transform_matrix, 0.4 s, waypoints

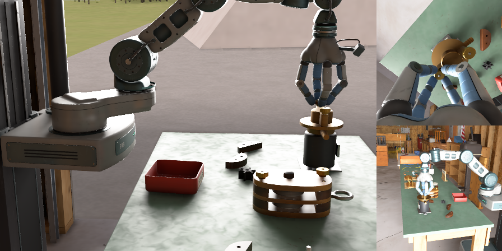R 668 132 168, 0 0 -100, -99 -16 0, 20, tips 0 -19 157, 19 0 158, 0 20 157, -19 0 157. Base. Camera 549 -1211 449, -16 95 -26, 99 17 0
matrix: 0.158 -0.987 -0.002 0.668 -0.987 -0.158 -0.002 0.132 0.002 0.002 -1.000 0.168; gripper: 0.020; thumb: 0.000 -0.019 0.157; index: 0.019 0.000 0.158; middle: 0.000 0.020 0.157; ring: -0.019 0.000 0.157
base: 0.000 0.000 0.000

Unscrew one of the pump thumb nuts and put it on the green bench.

matrix: 0.716 -0.698 -0.001 0.669 -0.698 -0.716 -0.004 0.132 0.002 0.003 -1.000 0.168; gripper: 0.003; thumb: 0.000 0.004 0.142; index: -0.017 0.000 0.131; middle: 0.000 -0.018 0.131; ring: 0.016 0.000 0.131
